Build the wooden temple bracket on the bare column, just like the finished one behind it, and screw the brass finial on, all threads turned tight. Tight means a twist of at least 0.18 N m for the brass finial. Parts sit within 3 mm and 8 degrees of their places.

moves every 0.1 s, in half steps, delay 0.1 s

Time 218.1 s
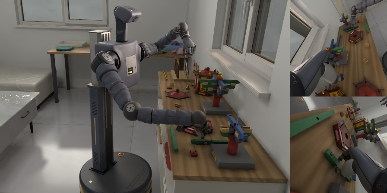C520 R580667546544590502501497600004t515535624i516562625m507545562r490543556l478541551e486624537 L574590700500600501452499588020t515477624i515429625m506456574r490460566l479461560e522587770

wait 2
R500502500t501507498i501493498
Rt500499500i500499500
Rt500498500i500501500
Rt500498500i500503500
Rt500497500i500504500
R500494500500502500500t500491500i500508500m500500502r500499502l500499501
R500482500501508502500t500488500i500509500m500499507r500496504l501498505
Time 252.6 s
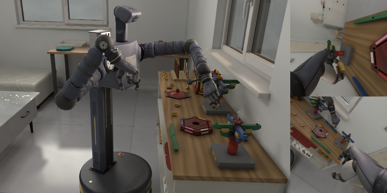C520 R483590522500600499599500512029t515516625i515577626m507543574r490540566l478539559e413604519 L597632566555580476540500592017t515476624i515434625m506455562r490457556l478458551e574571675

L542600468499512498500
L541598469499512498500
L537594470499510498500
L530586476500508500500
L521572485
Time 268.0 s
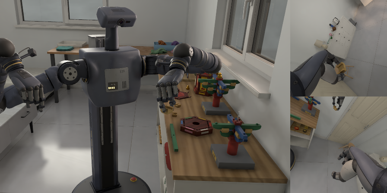C520 R410590460500600500591500458029t515516625i515577626m507543574r490540566l478539559e352604491 L527585461512594467559520578018t514477624i515433625m507456566r490458559l478459554e581567562

B500500581
B500500580
B500500578
B500500575
B500500571
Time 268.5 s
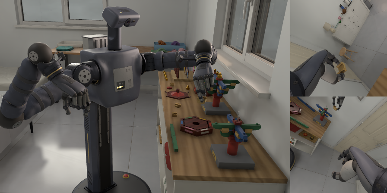C520 R450590453500600500599500488029t515516625i515577626m507543574r490540566l478539559e384604465 L561585490521594473533520592018t514477624i515433625m507456566r490458559l478459554e582567601

B500500566
Lt502495499i500505499 B500500560
B500500554
B500500548
R497500499 B500500540
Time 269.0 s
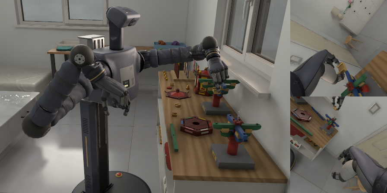C520 R481590456500600500599500511029t515516625i515577626m507543574r490540566l478539559e413604453 L580585518527594478510520598018t516477624i515433625m507456566r490458559l478459554e575567630

B500500532
L498500499 B500500524
R498500500 B500500517
R496500501 L497498497t499495499 B500500508
hold
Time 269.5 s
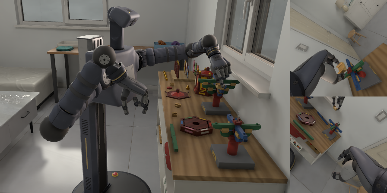C520 R493590460500600500598500521029t515516625i515577626m507543574r490540566l478539559e424605451 L586585531529594481500520598018t516477624i515433625m507456566r490458559l478459554e571567640

R500500498 L500500498
hold
hold
hold
E504503
E520515
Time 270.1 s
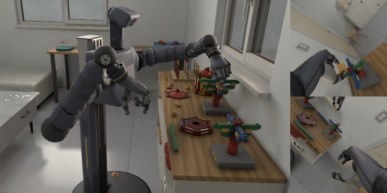C520 R493590460500600500598500521029t515516625i515577626m507543574r490540566l478539559e424605451 L586585530529594481501520598017t515477624i515433625m507456566r490458559l478459554e571567639

E542530
E554539
E545532
hold
hold
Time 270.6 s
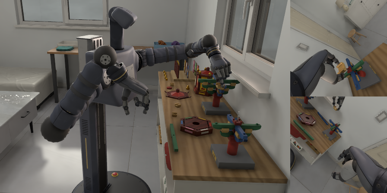C520 R493590460500600500598500521029t515516625i515577626m507543574r490540566l478539559e424605451 L586585530529594481501520598017t515477624i515433625m507456566r490458559l478459554e571567639

hold
hold
hold
hold
L494522482
L490550464
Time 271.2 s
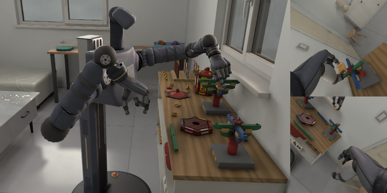C520 R493590460500600500598500521029t515516625i515577626m507543574r490540566l478539559e424604451 L586586529529594481500520598017t515477624i515433625m507456566r490458559l478459554e571567638

L487574450
L487586446
L485590448
L487586456e502538466
L490576468t499495499e502534474
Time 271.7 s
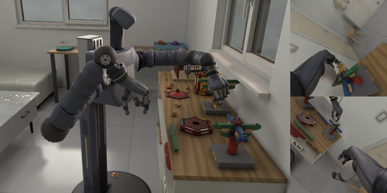C520 R493590460500600500598500521029t515516625i515577626m507543574r490540566l478539559e424604451 L582609515529594481500519598017t515477624i515433625m507456566r490458559l478459554e572578627

L494560480e500526486
L498534492e500516494
L500506498
hold
hold
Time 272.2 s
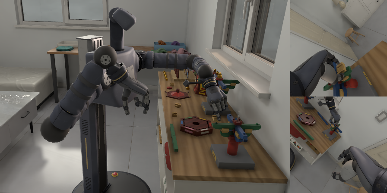C520 R493590460500600500598500521029t515516625i515577626m507543574r490540566l478539559e423604450 L581617513529594481501520598017t514477624i515433625m507456566r490458559l478459554e572581625

hold
hold
L502502500502496500500
L502504498502494502500
L502506496502496502500
L500508498
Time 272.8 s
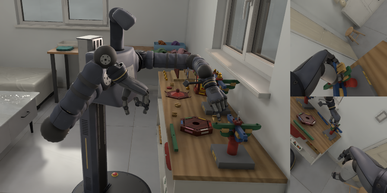C520 R493590460500600500598500521029t515516625i515577626m507543574r490540566l478539559e424604450 L582618512529594483498519598017t514477624i515433625m507456566r490458559l478459554e572581624

L500510500
L500510502
L500508502
L500506500
hold
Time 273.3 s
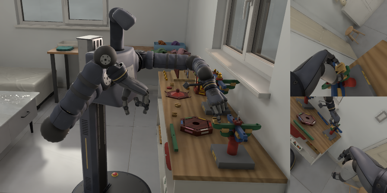C520 R493590460500600500598500521029t515516625i515577626m507543574r490540566l478539559e424604450 L582620512529594483497518598017t514477624i515433625m507456566r490458559l478459554e572582624

L500502500t501495499
hold
hold
hold
L500500500500498500500
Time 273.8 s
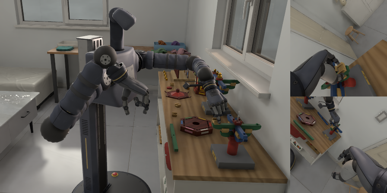C520 R493590460500600500598500521029t515516625i515577626m507543574r490540566l478539559e424604450 L582621512529594483497518598017t514477624i515433625m507456566r490458559l478459554e572583624

L500502500
hold
L500500500500500502500
L500500500
hold
